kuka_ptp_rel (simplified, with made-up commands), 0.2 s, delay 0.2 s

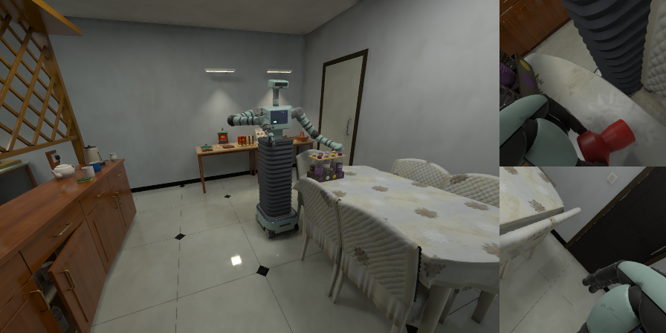R joints 48 74 -48 119 76 -82 83, 468 -275 383, -1 0 -100, 100 0 -1, 81, tips 13 -10 103, 18 89 104, 3 90 105. L joints 12 34 4 54 88 -107 -72, 308 457 53, -18 23 -96, -4 97 24, 23, tips 13 -13 105, 12 -60 105, 5 -37 55. Torso joints 425. Base. Camera 1753 -873 675, -90 29 -31, 32 95 -4

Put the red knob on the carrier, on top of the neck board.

R: PTP_REL {A1 0.00, A2 -0.14, A3 -0.05, A4 -0.20, A5 -0.06, A6 0.04, A7 -0.10}
L: PTP_REL {A1 -4.75, A2 2.29, A3 3.94, A4 12.28, A5 6.25, A6 -4.18, A7 3.76}
L: GRIP(7.9)
